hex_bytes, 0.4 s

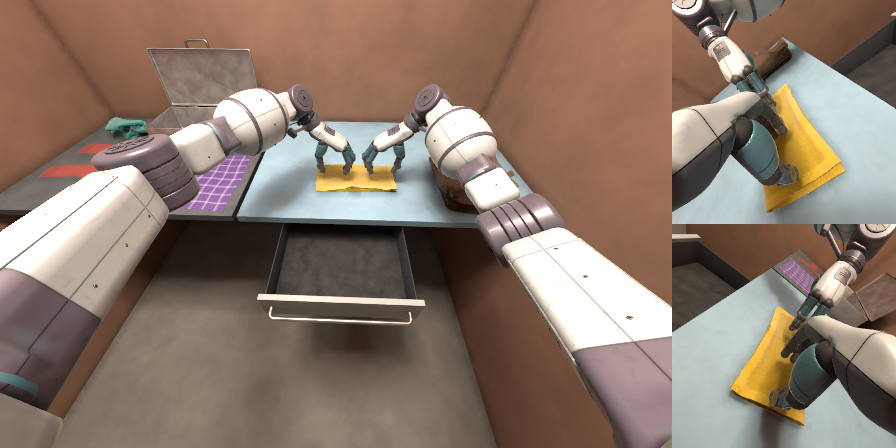R 172 492 704, 0 100 6, -100 0 4, 64, tips 21 16 153, 30 100 155, 6 100 154. L -7 495 709, 1 100 6, -100 1 5, 64, tips 21 -16 154, 30 -100 155, 6 -100 155. Base. Head 3 49. Camera 1406, 0 75 66, 100 0 0

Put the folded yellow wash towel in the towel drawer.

7FD8058CB8008008007688008008008008008008008008007ED8078CD800800800775800800800800800800800800800800800800800800
